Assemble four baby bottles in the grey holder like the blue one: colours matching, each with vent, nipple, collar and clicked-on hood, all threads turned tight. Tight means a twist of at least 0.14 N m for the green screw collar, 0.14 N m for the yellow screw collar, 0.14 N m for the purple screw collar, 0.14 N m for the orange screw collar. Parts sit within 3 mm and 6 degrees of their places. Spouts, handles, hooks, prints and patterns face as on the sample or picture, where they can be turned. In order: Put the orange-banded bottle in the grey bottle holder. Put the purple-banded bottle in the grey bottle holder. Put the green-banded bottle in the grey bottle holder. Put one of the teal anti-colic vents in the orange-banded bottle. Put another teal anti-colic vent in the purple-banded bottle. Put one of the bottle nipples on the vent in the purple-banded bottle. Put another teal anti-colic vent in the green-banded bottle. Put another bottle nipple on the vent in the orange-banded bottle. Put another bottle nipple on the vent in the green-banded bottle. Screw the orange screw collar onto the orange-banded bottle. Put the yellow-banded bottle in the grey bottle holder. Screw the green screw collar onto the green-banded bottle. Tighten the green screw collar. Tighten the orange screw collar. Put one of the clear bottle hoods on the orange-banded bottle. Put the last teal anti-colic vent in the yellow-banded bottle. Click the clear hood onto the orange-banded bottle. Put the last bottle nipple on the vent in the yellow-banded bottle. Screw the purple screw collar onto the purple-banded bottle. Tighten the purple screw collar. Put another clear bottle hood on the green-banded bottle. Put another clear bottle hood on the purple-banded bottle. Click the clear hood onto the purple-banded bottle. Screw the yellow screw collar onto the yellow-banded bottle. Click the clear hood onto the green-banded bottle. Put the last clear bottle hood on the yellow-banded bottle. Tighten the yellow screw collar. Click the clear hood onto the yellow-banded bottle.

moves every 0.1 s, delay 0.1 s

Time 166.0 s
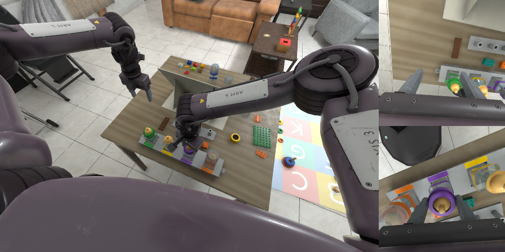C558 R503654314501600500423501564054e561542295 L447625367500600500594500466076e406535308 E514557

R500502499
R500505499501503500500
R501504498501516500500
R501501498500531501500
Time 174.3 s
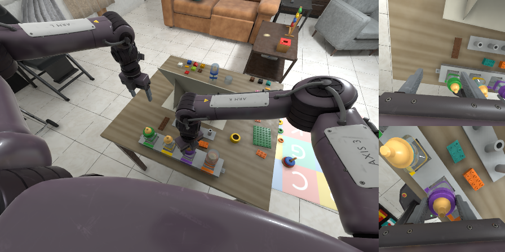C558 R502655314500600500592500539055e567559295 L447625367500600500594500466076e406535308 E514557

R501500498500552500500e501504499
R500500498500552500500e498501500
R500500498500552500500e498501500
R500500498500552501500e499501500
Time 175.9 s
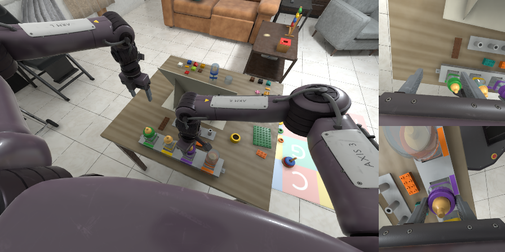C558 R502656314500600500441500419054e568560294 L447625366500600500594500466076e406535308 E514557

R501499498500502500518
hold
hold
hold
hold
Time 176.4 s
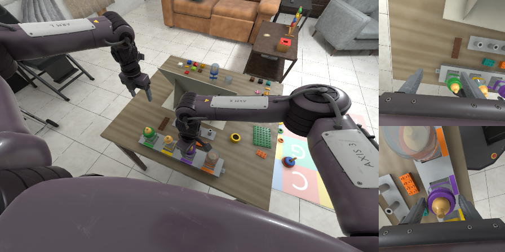C558 R502656314500600500440500420072e568560295 L447625366500600500594500466076e406535308 E514557

hold
R501498499
R501492499e499490501
R501482499500500500504e499479502
R501468499e499467502
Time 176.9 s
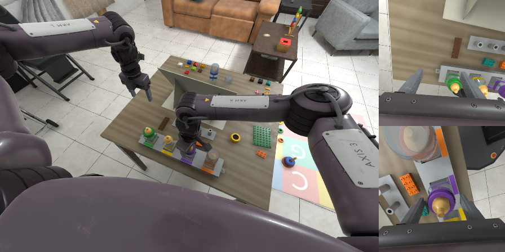C558 R502654314500600500440500420072e568556295 L447625366500600500594500466076e406535308 E514557

R503458499e501456500
R514460503e511456496
R528470506e522470493
R542482511
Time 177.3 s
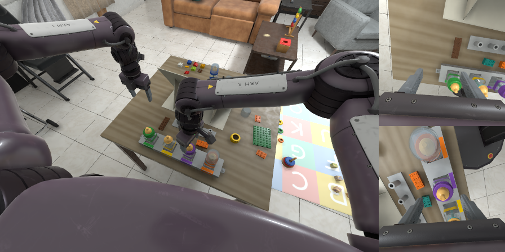C558 R507637316500600500440501420076e574539294 L447625367500600500594500466076e406535308 E514557

R552492514
R556499515
R555502515
R552511513e528501487
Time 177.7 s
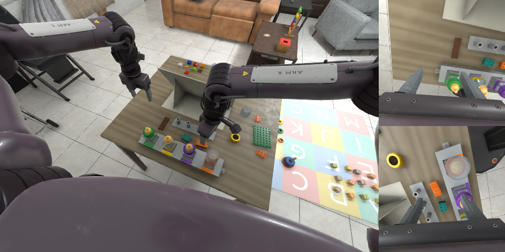C558 R528635322500600500440500420076e590537287 L447625367500600500594500466076e406535308 E514557

R548521512e522508490
R536533510e515520495
R524541506
R512535502
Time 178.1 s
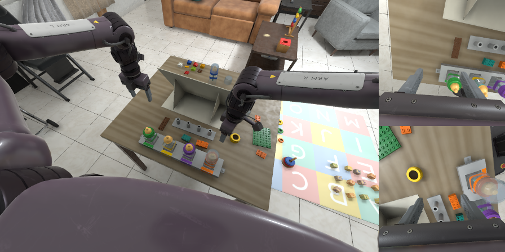C558 R546646327500600500440500420076e597544285 L446625367500600500594500466076e405535308 E514557

R504522500
R500510499
R500502498
hold
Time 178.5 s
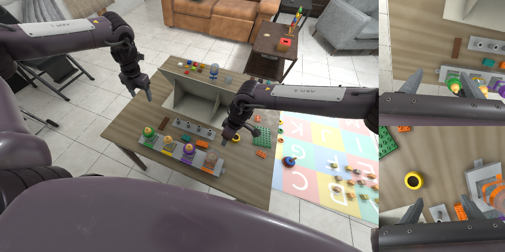C558 R548655328500600500440500420076e596548285 L447625366500600500594500466076e405535308 E514557

hold
hold
B499496500
B497489501
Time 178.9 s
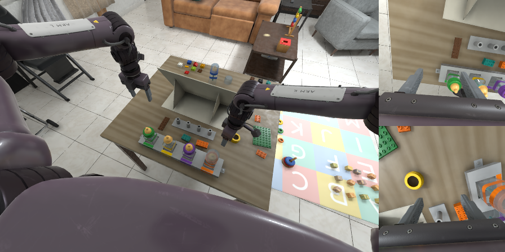C558 R549655328500600500440500420076e597547285 L447625366500600500594500466076e406535308 E514557

B495480502
B493472502
B491465502
B489458502
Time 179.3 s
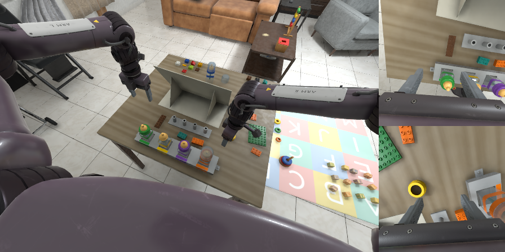C558 R549655327500600500440500420076e598547284 L447625366500600500594500466076e406535308 E514557

B488452503
B487447503
B486443504
B485439504
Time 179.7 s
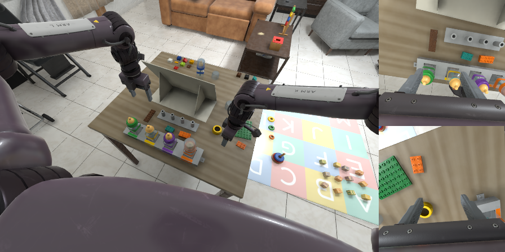C558 R549655328500600500440500420076e597547285 L447625366500600500594500466076e406535308 E514557

B484436504
B483434504
B483433504
B483433504
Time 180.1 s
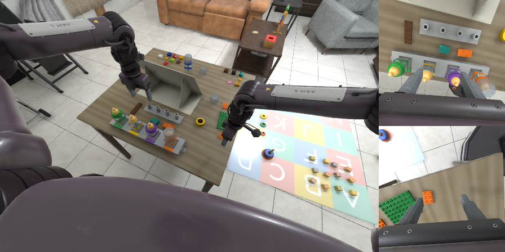C558 R549655328500600500440500420076e597547285 L447625366500600500594500466076e405535308 E514557

B483434504
B484436504
B485438504
B486442504
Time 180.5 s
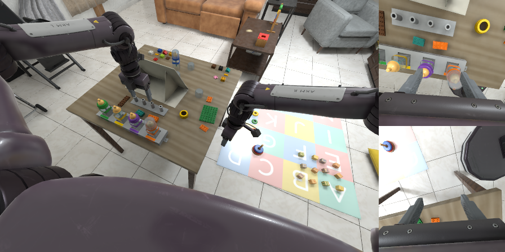C558 R548655328500600500440500420076e596547285 L446625367500600500594500466076e405535308 E514557

B486447503
B488452503
B490458503
B491465502
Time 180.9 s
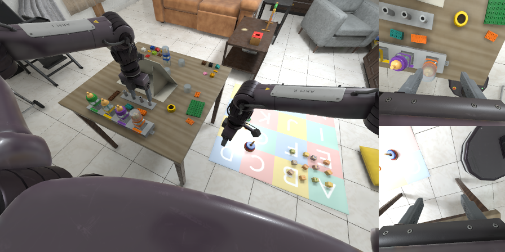C558 R548655328500600500440500420076e596548286 L446624367500600500594500466076e405535309 E514557

B492472501
B495479501
B497488501
B499495501
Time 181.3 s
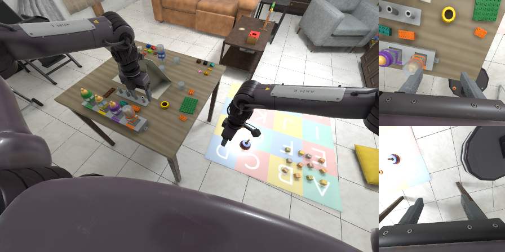C558 R548655328500600500440500420076e595548286 L446624367500600500594500466076e404535309 E514557

hold
hold
hold
hold
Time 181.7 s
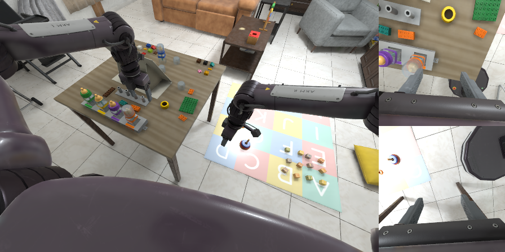C558 R549655328500600500440500420076e597547285 L447625366500600500594500466076e406535308 E514557

hold
hold
hold
hold
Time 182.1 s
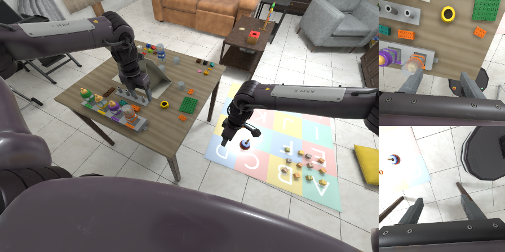C558 R548655328500600500440500420076e596547285 L447625367500600500594500466076e405535308 E514557

hold
B502499502
B505496506
B509493511
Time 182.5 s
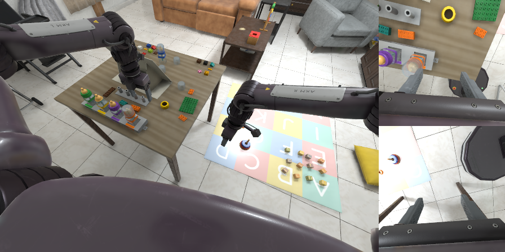C558 R549654328500600500440500420076e597547286 L447625367500600500594500466076e406535309 E514557

B513490515
B517487518
B521484522
B524482527
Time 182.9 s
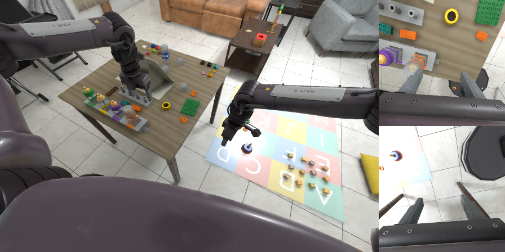C558 R549655328500600500440500420076e597548285 L447625367500600500594500466076e406535309 E514557

B527480531
B530478534
B533476537
B536473541
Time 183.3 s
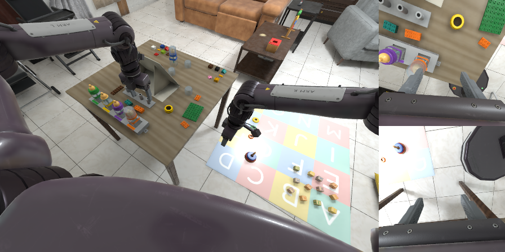C558 R549655328500600500440500420076e597548286 L447625367500600500594500466076e406535309 E514557

B539471544
B542470546
B544469548
B545467551
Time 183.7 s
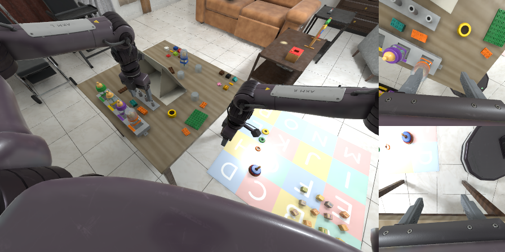C558 R548655328500600500440500420076e596548286 L447625367500600500594500466076e405535309 E514557

B547466553
B549466554
B550465555
B551464556
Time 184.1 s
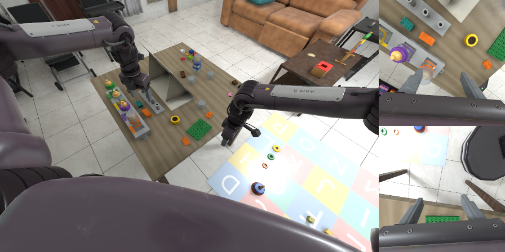C558 R548655328500600500440500420076e596548286 L447625367500600500594500466076e405535309 E514557

B551463557
B552463558
B552463558
B552464557
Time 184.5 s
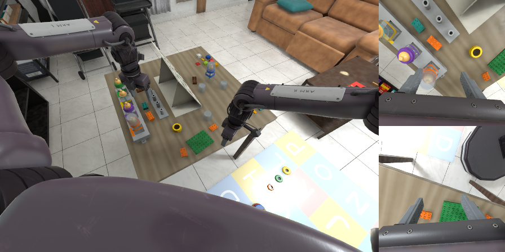C558 R548655328500600500440500420076e596548286 L446625367500600500594500466076e405535309 E514557

B551464556
B550465555
B552461556
B553460560
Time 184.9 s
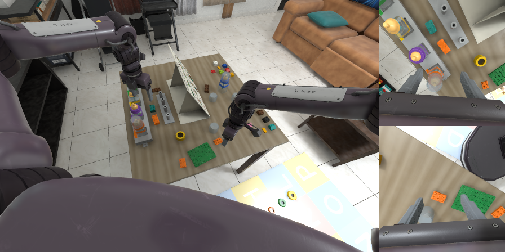C558 R556653330503600501440502420076e611549288 L454625368502600500594498467076e421535313 E514557

B550462556
B546466550
B542470546
B536474542
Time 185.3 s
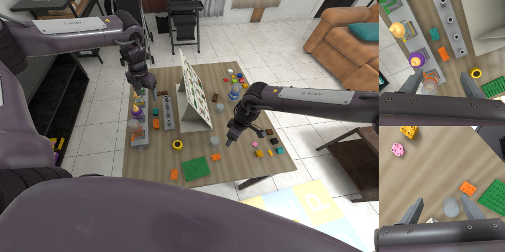C558 R555656328500600500440500420076e605549283 L454625367499600500594501466076e415535310 E514557

B534476542
B532479537
B529479532
B525480528
